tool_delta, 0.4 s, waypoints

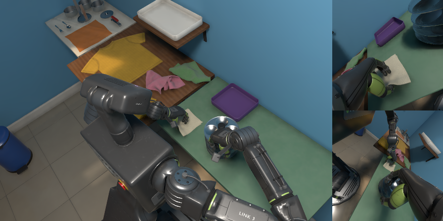R 35 959 547, 0 100 -1, -56 1 83, 41, tips 15 19 124, 24 75 125, 6 74 126, -10 40 66, -21 39 60. L -134 1156 834, 0 100 0, -76 0 -65, 34, tips 15 -22 124, 24 -72 126, 6 -72 126, -10 -40 66, -21 -39 59. Base. Camera 1182, -14 77 62, 98 18 0

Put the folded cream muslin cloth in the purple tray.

R500500500500500500499t500500500i499500499m500500500r500500500l500500500 L500500482500500500499t500500500i500500500m500500500r500500500l501500500 B500500500
